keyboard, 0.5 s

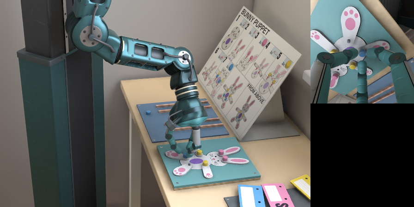R 106 789 1176, 0 100 0, -44 0 90, 19, tips 0 -18 152, 15 9 152, -15 9 152. Base. Camera 831, 1 48 88, 100 -3 0

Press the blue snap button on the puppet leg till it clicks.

> r1 x9 thumb 0 5 0 index -4 -2 0 middle 3 -1 0
